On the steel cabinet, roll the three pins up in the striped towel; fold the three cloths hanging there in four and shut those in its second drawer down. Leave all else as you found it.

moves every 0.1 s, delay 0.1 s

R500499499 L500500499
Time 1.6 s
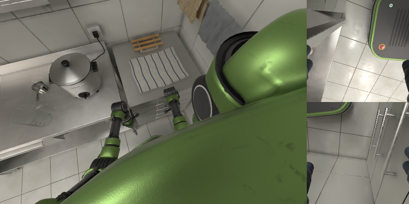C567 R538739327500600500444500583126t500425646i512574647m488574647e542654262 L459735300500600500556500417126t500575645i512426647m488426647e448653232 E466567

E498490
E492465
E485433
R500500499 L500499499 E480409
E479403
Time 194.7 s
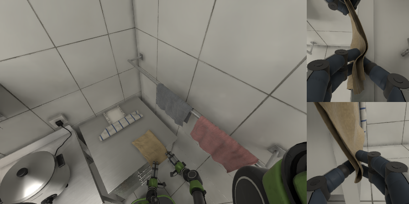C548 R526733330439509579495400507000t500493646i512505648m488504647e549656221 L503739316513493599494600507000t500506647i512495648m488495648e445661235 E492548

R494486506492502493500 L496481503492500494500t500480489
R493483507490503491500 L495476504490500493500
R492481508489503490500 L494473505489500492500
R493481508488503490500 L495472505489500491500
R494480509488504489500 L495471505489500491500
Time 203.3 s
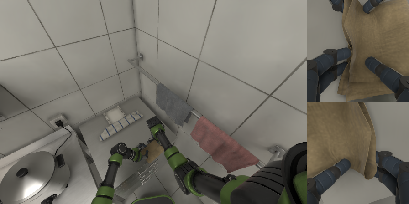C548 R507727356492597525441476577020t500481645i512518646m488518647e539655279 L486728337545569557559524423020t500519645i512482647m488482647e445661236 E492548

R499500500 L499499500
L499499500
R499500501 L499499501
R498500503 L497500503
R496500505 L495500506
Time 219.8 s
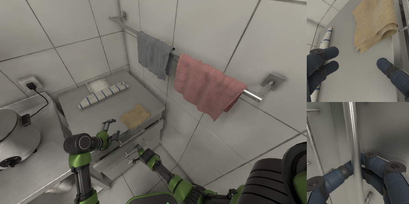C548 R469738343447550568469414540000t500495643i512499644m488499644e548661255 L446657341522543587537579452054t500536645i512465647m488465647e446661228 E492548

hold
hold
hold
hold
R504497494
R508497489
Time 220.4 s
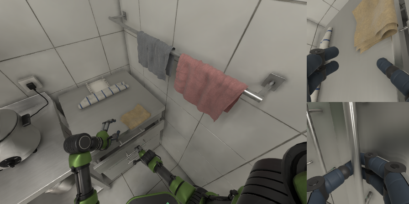C548 R470738342447550568469413540000t500495643i512499644m488499644e549661254 L446657341522543587538579451054t500536645i512465647m488465647e446661227 E492548

R514497481
R520497474
R524497468
R527497465
R528497463
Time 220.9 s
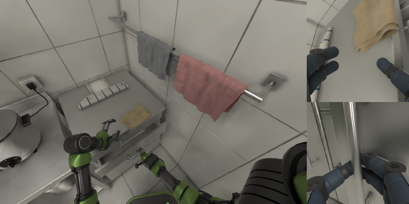C548 R476738333447550568469414540000t500495643i512499644m488499644e557661246 L446657341522543587538579451054t500536645i512465647m488465647e446661227 E492548

R528497463
R528497463
R528497463
R528497462
R528497462
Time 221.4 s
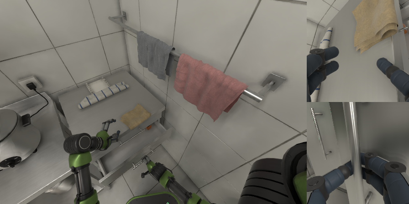C548 R487738320447550568469414540000t500495643i512499644m488499644e569658236 L446657341522543587537579451054t500536645i512465647m488465647e446661227 E492548

R528497462
R527497463
R526497465
R524497467
R521497471
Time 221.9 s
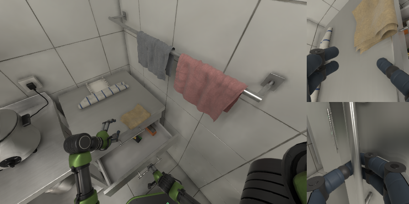C548 R497738306447550568469414540000t500495643i512499644m488499644e581654228 L446657341522543587537579451054t500536645i512465647m488465647e446661228 E492548

R518497475
R515497479
R513497482
R512497483
R512497483
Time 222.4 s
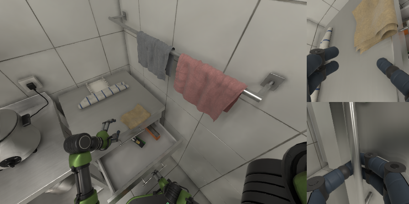C548 R503738299447550568469414540000t500495643i512499644m488499644e589651226 L446657341522543587537579451054t500536645i512465647m488465647e446661228 E492548

R512497482
R512497482
R512497483
R511497484
R508497487
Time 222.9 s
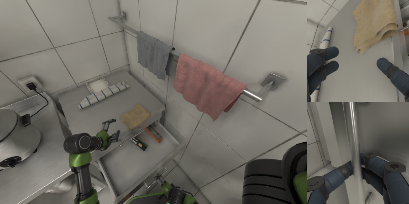C548 R508738293447550568469413540000t500495643i512499644m488499644e596648227 L446657341522543587537579451054t500536645i512465647m488465647e446661228 E492548

R506497489
hold
hold
R501497497
hold
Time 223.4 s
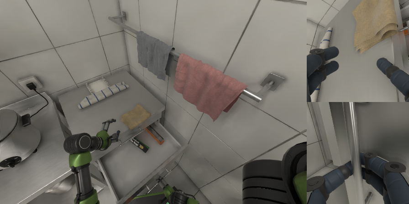C548 R510738291447550568469413540000t500495643i512499644m488499644e598647229 L446657341522543587537579451054t500536645i512465647m488465647e446661228 E492548

hold
Rt500509496i500497498m500497498
Rt500496502i500506502m500506502
Rt500487502i500515502m500515502
Rt500481501i500515501m500515501
Rt500481500i500517501m500517501
Rt500491501i500512501
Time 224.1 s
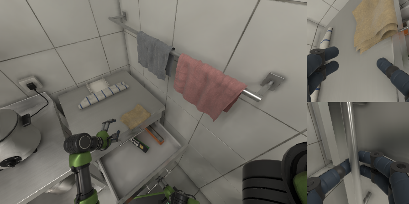C548 R510737291447550568469413540019t500478645i512514646m488514646e599646229 L446657342522543587537579452054t500536645i512465647m488465647e446661228 E492548

Rt500499501
Rt500503500
Rm500502500
Rm500501500
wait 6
R500499499
R501498497
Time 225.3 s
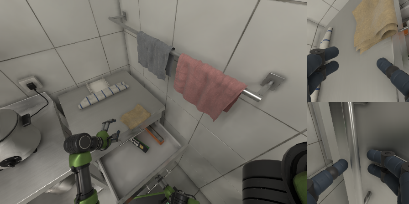C548 R510737290447550568469414540027t500477645i512521647m488521647e599646229 L446657341522543587537579452054t500536645i512465647m488465647e446661228 E492548

R504495494
R507490491
R508481491
R507470494499499500500
R505459500
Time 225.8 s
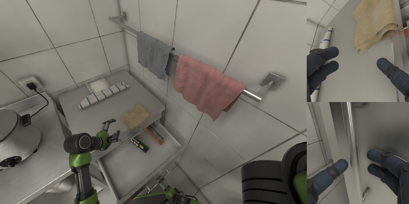C548 R512732288447551568469414540027t500477645i512521647m488521647e605643231 L446657341522543587537579452054t500536645i512465647m488465647e446661228 E492548

R503451506498498500500
R500447514498498500500 L502499499
R499447522498497500500 L505500499500498501500
R497449533499497501500t500492500i500509500m500509500 L509500500500497502500t500505500i500495500m500495500
R496454544500497502500t500483500i500518500m500518500 L514500501499496504500
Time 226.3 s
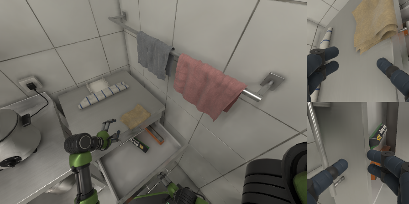C548 R512712294445553565468415542030t500476645i512523647m488523647e597640210 L447657342520543588537579452056t500537645i512464647m488464647e446661228 E492548

R496457553500497502500t500483500i500518500m500518500 L517500501499495504500
R496459558501497502500t500488500 L519500501499494505500
R496460560501497502500 L520501502499494505500
R496461560501497502500 L521501502499494505500
R494462560500497503500 L522502503500494505500
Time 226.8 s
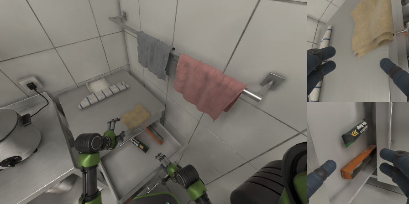C548 R511698314441551563469414540064t500459645i512540647m488540647e571649209 L454658342512546588536581453064t500541645i512460647m488460647e445661227 E492548

R493465560500497502500 L523504504500494505500
R490468560500497502500 L523507505500494505500
R488470559500497502500 L524509507499493505500
R487472559500497502500 L524510508499493505500
R486473559500497502500 L524510508499494505500
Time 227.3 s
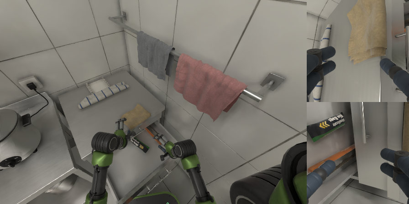C548 R506683340437549560470413539065t500459645i512540647m488540647e559659232 L463661345499547588534583456064t500541645i512460647m488460647e443661229 E492548

R486474557500497502500 L523511508500494504500
R485477554 L521513508500495504500
R485481547500498501500 L517514508500496503500
R485487540 L512517508500497502500
R485492533500499501500 L507519508
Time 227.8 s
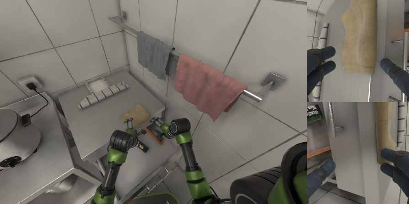C548 R500675361434548558470413538065t500459645i512540647m488540647e552661256 L471666348490547588533585458064t500541645i512460647m488460647e444661233 E492548

R485495527 L504520508
R487497522 L502517507
R490498516 L501514505
R493499510 L501509503
hold
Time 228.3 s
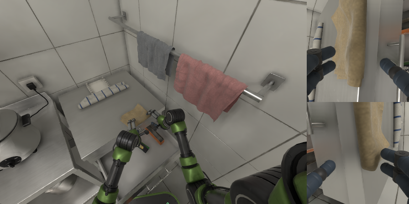C548 R495674369433548557470412538065t500459645i512540647m488540647e549659265 L472673351489547588533585458064t500541645i512460647m488460647e444661233 E492548

hold
L500500499
hold
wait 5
R499500502 L498500501
R497501504 L496500503
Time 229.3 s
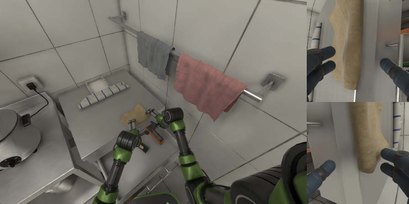C548 R495674370433548557470412538065t500459645i512540647m488540647e549659266 L472674352490547588533585458064t500541645i512460647m488460647e444661233 E492548

R494502507 L494501506
R493504508 L492503508
R494508507 L493507507
R496511505 L495511505
R497513503 L498513502
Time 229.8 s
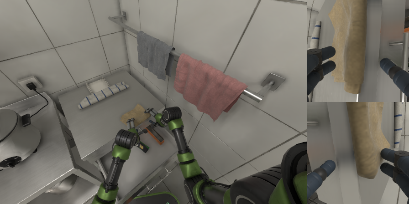C548 R493677373433548557470413538065t500459645i512540647m488540647e548659268 L469676354490547588533585458064t500541645i512460647m488460647e445661234 E492548

R498513501 L499514500
R500510499 L501510498
R502506496 L502507497
R504502493 L504503494
R506500491 L505501492
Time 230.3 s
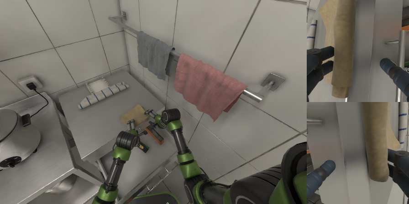C548 R493680373433548557470412538065t500459645i512540647m488540647e548659267 L470680354489547588533585458064t500541645i512460647m488460647e444661233 E492548

R508500489 L506499491
R508500489 L507499491
R507499490 L506499492
R505499492 L505500493
R504500495
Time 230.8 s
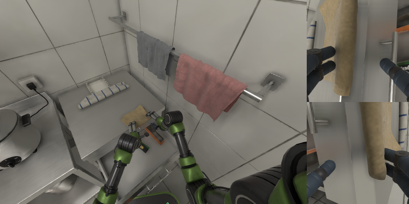C548 R495681369433548557470412538065t500459645i512540647m488540647e550660263 L472680351489547588533585458064t500541645i512460647m488460647e443661231 E492548

hold
hold
R500499499 L500499499
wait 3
R499498500502500501500 L500499500502500502500t500499500i500501500m500501500
R499498500503500502500t500504500i500497500m500497500 L499498501503500503500t500495500i500503500m500503500
